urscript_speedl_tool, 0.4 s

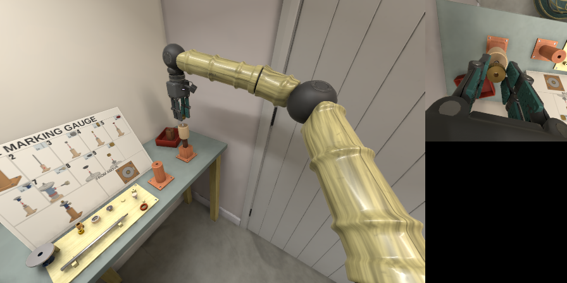R -141 288 648, 0 100 1, -66 1 -75, 30. Base. Camera 536, 0 56 83, 100 0 0

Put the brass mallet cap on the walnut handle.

speedl(in_tool([0.000, 0.002, 0.058, 0.00, 0.00, 0.00]), a=5)
rq_move(208)
set_base([0.000, 0.000, 0.000])
